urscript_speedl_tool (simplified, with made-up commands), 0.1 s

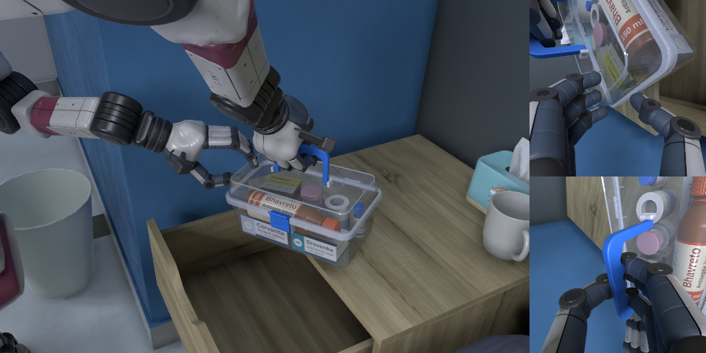R 64 430 723, 38 73 57, -41 69 -60, 0, tips 0 1 142, 23 -7 141, 0 11 149, -23 -3 144. L -41 494 771, 88 47 9, -47 88 -5, 32, tips 0 24 143, 23 -27 146, 0 -26 146, -23 -19 145. Camera 807, 0 55 83, 100 0 0

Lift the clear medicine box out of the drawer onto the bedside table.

right: speedl(in_tool([0.022, -0.066, 0.078, 0.07, -0.44, -0.48]), a=5)
right: rq_move(255)
right: set_thumb([0.000, 0.000, 0.000])
right: set_index([0.000, 0.000, 0.000])
right: set_middle([0.000, 0.000, 0.000])
right: set_ring([0.000, 0.000, 0.000])
left: speedl(in_tool([0.000, -0.004, 0.038, 0.22, -0.05, -0.03]), a=5)
left: rq_move(180)
left: set_thumb([0.000, 0.013, 0.007])
left: set_index([0.000, 0.000, 0.000])
left: set_middle([0.000, 0.000, 0.000])
left: set_ring([0.000, 0.000, 0.000])
